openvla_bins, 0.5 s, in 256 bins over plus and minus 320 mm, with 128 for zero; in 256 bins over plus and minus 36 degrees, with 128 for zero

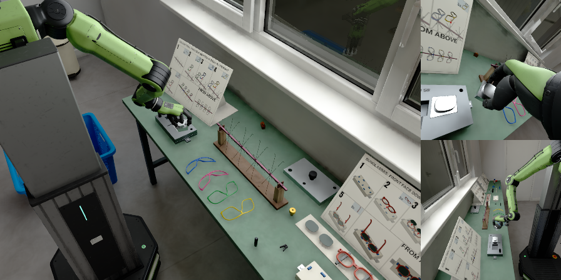R -127 -75 1574, 30 70 65, 95 -17 -25, 40, tips 14 19 124, 24 74 125, 7 74 125, -10 43 56. Base. Camera 1151, -3 -72 -69

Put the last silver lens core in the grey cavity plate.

128 128 129 128 127 127 68 128 128 128 128 128 128 128 128 128 128 128 128 128 128 161
